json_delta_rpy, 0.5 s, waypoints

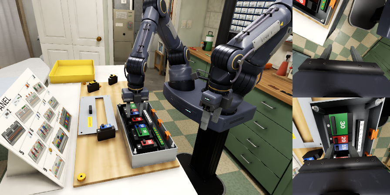R 456 -1 85, 1 0 -100, -97 24 -1, 43. L 323 300 185, 0 -1 -100, -98 -19 0, 60. Base. Camera 792 628 532, -47 -76 -45, -86 51 6

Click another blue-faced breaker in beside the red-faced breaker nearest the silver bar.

{"right": {"position": {"x": -1.3, "y": -0.1, "z": -5.5}, "rotation": {"roll": -0.1, "pitch": 0.2, "yaw": -0.1}, "grip": 0.30}, "left": {"position": {"x": -0.1, "y": 0.1, "z": 0.4}}, "base": {"forward": 0.0, "left": -0.1, "turn_left": 0.1}}
